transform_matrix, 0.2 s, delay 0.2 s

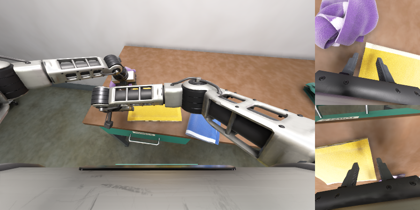R 378 156 870, 34 -9 -94, 0 100 -10, 46. L 539 158 871, 34 -10 -94, 0 -99 10, 47. Base. Head 0 58. Camera 109 0 1339, 53 0 -85, 0 -100 0
right matrix: -0.941 -0.004 0.338 0.378 -0.037 0.995 -0.092 0.156 -0.336 -0.099 -0.937 0.870; gripper: 0.046
left matrix: 0.941 0.001 0.338 0.539 0.037 -0.995 -0.098 0.158 0.336 0.104 -0.936 0.871; gripper: 0.047
base: 0.000 0.000 0.000
head: -0.001 1.011

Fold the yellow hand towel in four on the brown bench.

right matrix: -0.938 -0.003 0.346 0.377 -0.040 0.994 -0.100 0.152 -0.343 -0.107 -0.933 0.836
left matrix: 0.938 0.000 0.346 0.539 0.037 -0.995 -0.098 0.153 0.344 0.104 -0.933 0.838
head: -0.002 1.010
